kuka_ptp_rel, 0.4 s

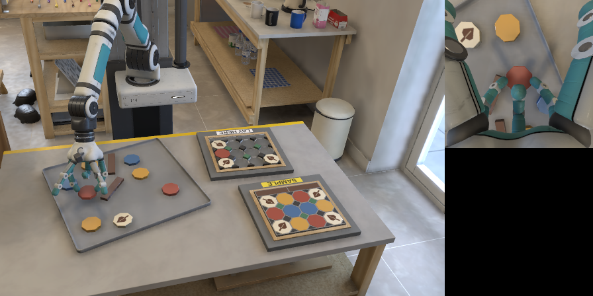R joints 25 29 101 13 27 119, 650 -250 65, 40 -8 -91, -83 -44 -33, 97, tips 0 -119 127, 111 -36 130, 19 25 149, 12 -17 93, -28 -10 149. Torso joints 511. Base. Camera 1738 -170 969, -78 25 -58, 27 96 6

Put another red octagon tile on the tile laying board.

PTP_REL {A1 -6.91, A2 -8.88, A3 11.90, A4 7.23, A5 -1.22, A6 -13.23}
GRIP(82.3)
